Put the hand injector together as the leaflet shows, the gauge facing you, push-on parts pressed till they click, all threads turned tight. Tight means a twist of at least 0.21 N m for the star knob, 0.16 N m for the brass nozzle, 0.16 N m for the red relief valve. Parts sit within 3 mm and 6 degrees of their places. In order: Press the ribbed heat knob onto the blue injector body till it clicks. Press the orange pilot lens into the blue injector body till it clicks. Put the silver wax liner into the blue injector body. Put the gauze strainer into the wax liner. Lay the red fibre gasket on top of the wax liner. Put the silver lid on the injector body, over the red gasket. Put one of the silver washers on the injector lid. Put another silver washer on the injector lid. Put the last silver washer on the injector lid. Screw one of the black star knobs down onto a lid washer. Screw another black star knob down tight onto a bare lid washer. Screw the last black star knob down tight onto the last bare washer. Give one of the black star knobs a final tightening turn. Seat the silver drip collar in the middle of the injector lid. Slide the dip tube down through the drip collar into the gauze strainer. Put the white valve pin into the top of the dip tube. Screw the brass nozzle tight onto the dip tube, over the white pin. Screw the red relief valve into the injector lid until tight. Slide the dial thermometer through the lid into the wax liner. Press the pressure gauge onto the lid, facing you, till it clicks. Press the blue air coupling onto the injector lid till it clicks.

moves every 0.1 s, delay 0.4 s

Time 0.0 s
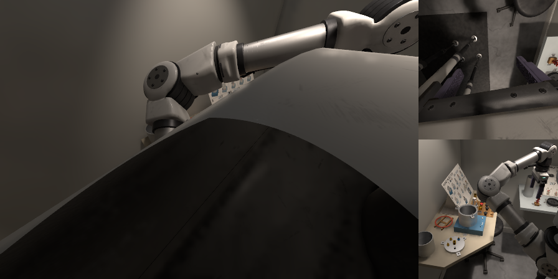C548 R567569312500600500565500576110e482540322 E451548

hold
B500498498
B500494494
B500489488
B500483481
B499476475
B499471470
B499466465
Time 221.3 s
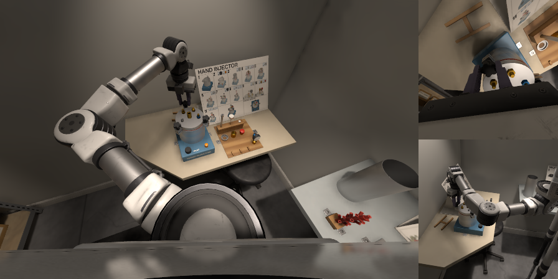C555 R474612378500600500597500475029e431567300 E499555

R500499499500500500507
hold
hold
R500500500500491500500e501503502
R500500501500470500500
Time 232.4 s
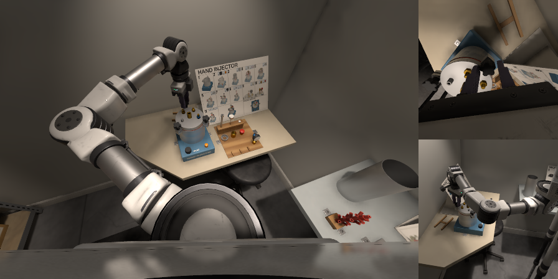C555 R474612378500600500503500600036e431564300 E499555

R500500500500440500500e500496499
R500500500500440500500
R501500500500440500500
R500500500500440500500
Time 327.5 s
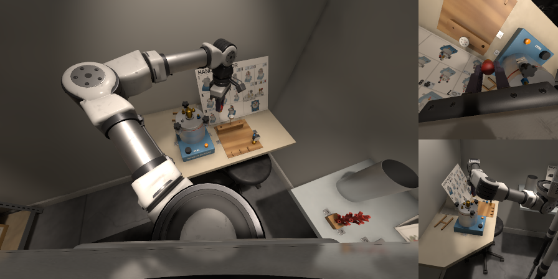C555 R509609369500600500473500404024e442546306 E499555

R476504501499480500500
R488504500500490501500
R496502500500496500500
hold
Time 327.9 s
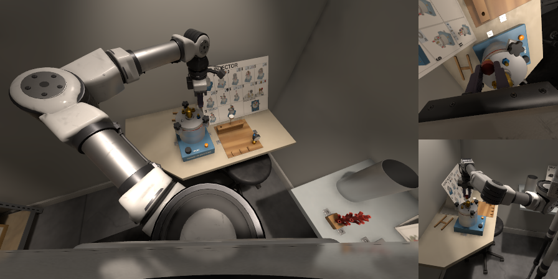C555 R489604370501600500528500404024e434546297 E499555

hold
hold
R500500499
R500502499
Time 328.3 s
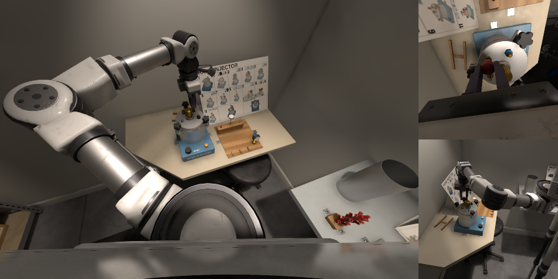C555 R484605370500600500541500409024e433546296 E499555

R500504500
R500506500
R500506500
R500507500501500499500
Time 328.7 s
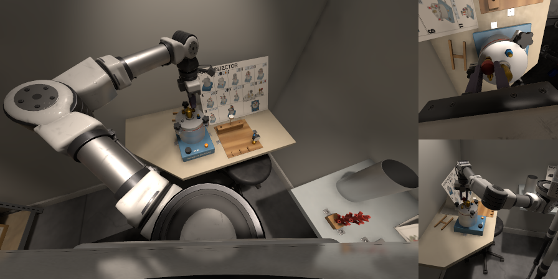C555 R484606370500600500541500409024e433546296 E499555

R500507500
R500500500500500500500
hold
hold
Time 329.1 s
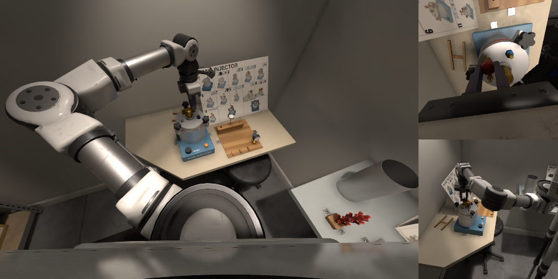C555 R484608370501600500541500409024e432547296 E499555

hold
hold
hold
R500500501500504500500
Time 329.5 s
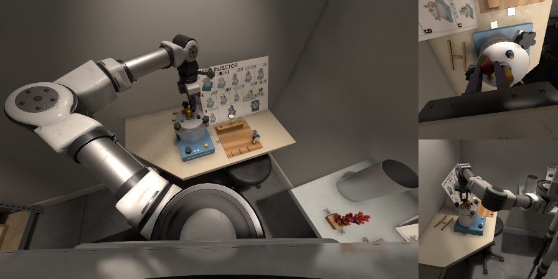C555 R484608370500600500540500409024e432547295 E499555

R500501501500522499500
R500501501500542499500
R500501501500554500500
R501501501500557500500
R500501500500557500500
R500501500500555499500
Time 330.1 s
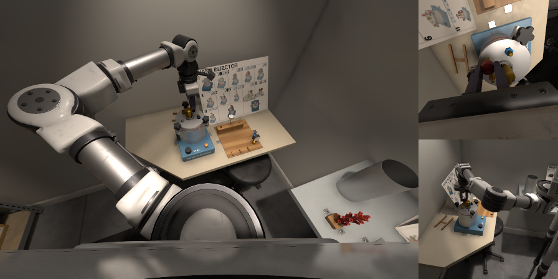C555 R484608370501600500504500400024e432549296 E499555

R500501500500542499500
R500501500500528500500
R500501500500521500500
R500501500500519500500
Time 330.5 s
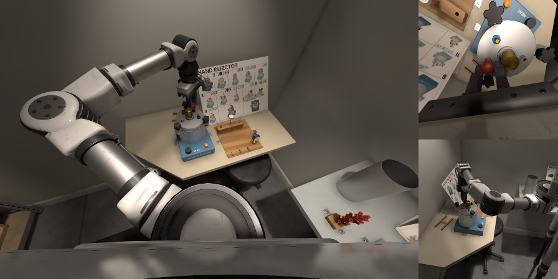C555 R484608370501600500433500426024e431554297 E499555

R500501500500519500500
R500501500500519500500
R500501500500519500500e499507501
R500501500500518500500
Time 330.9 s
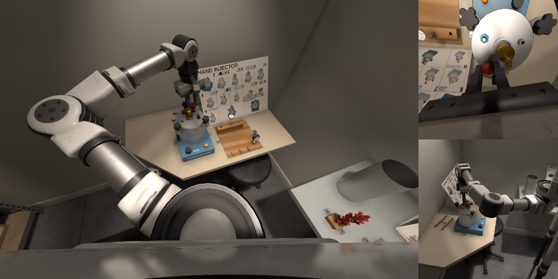C555 R484608370501600500414500448024e431556297 E499555

R500501500500518500500
R500501500500519500500
R499501500500519500500
R499501500500521500500
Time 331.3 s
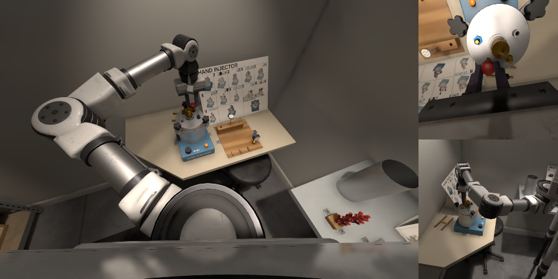C555 R484608370500600499404500473024e431558298 E499555

R499501500500533500500
R499501500500544500500
R499501500500540500500
R499501500500528500500
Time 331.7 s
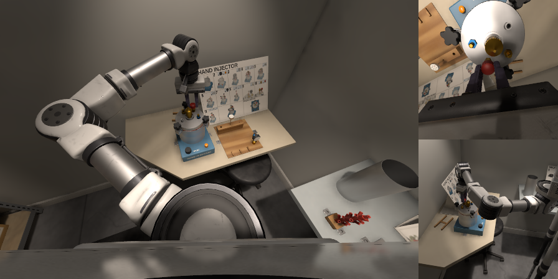C555 R484608370500600499400500502024e431559298 E499555

R499501500500521500500
R499501500500519500500
R499501500500518500500
R498501500500521500500
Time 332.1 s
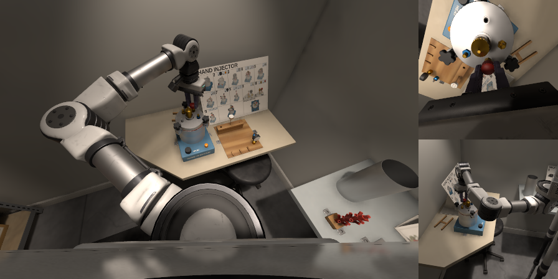C555 R484608370500600499413500549024e431561299 E499555

R498501500500533500500
R498501500500547500500
R498501500500554500500
R498501500500556500500e499501499
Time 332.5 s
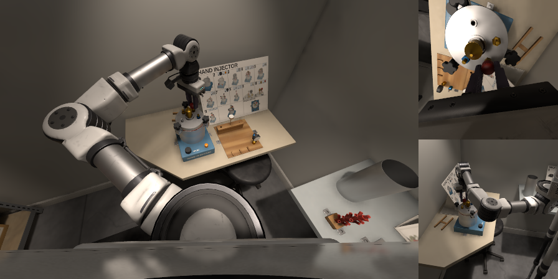C555 R485608370500600500431500572024e430562299 E499555

R498501500500556500500e500495499
R498501500500554500500
R498501501500542500500
R498501501500529500500
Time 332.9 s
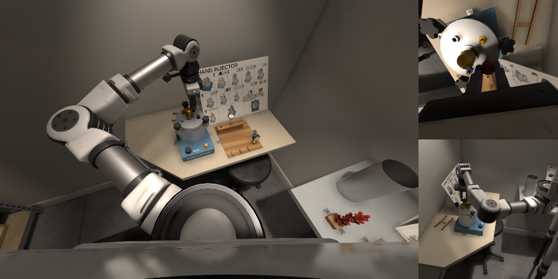C555 R485608370500600500489500599024e430564299 E499555

R498501501500521500500
R498501501500519500500
R498501501500518500500
R498501501500520500500
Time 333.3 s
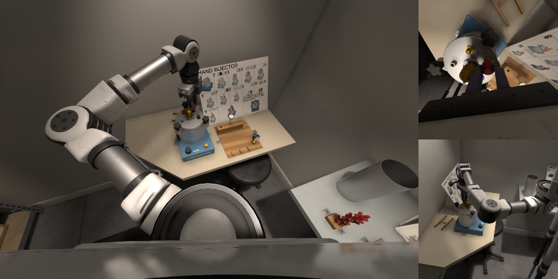C555 R485609370500600500550500586024e430564299 E499555

R498501501500533500500
R498501501500544500500
R498501501500540500500
R499501502501528500500e500495499
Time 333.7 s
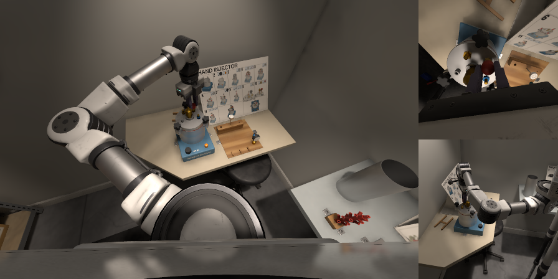C555 R485609370500600500569500572024e430565299 E499555

R499501502501520500500e500486497
R499501502501519500500
R499501502501519500500
R499501502501521500500
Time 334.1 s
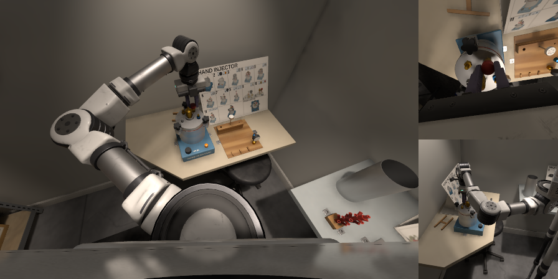C555 R485609369501600500597499525024e430565299 E499555

R499501502501533500500
R499501502501543500500
R499501502501532500500
R499501502501514500500
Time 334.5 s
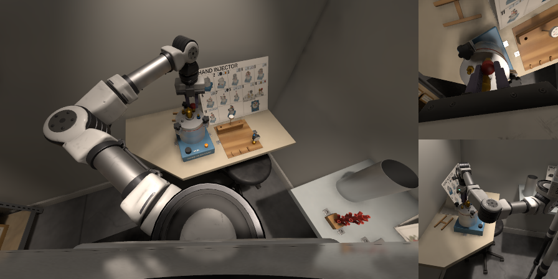C555 R484609369501600500600499496024e430563298 E499555

hold
hold
R500500500500500500500
hold
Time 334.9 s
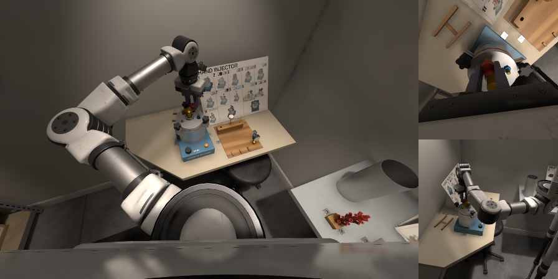C555 R484609369501600500592499461024e430565299 E499555

hold
hold
R500500501500500500510
R500500501500500500506
hold
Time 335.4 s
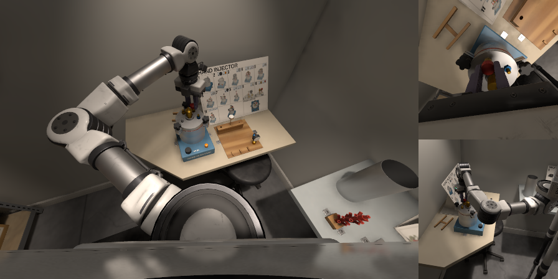C555 R484609369501600500592499460024e430565299 E499555

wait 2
R500500500
R500500499500498500500
R500501500500480500500
R500501501500458500500
R499500501500445500500
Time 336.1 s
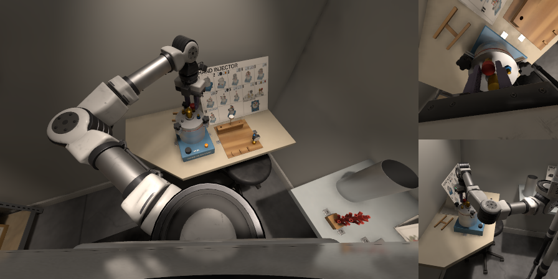C555 R484609369501600500592499460030e430565299 E499555

R499500500500441500500
R500500500500440500500
R501500500500440500500
R501499500500441500500
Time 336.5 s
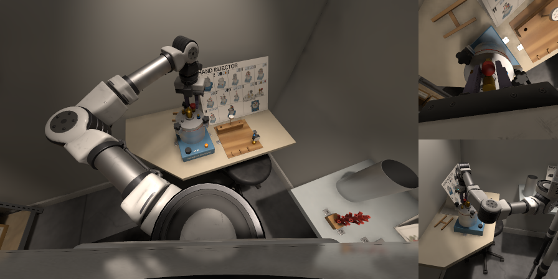C555 R484609370500600500600500506030e430563298 E499555

R500500500500441500500
R500500500500441500500
R500500500500440500500
R500500500500440500500
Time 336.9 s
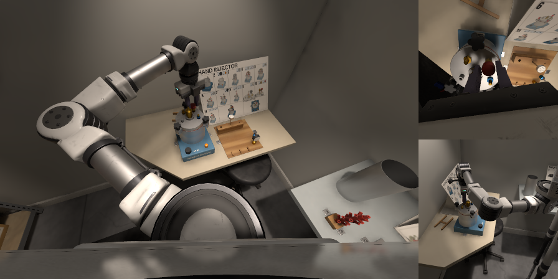C555 R484609370500600500554500584030e430559298 E499555

R500499500500441500500
R500500500500441500500
R500500500500441500500
R501500500500440500500
